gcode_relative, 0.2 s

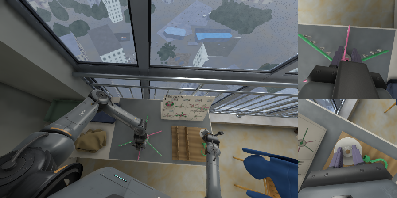R 453 -422 88, 36 -24 -90, -55 -84 0, 30. L 138 71 131, -39 -8 -92, -18 98 0, 32. Base. Head 22 67. Camera 214 22 1008, 36 15 -92, 37 -93 0

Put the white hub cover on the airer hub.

T1 G91 G1 X-1.6 Y3.5 Z39.1 A0.0 B-0.1 C0.3 S0.5
T2 G91 G1 X-1.5 Y23.1 Z21.6 A0.6 B-3.2 C2.3 S31.7
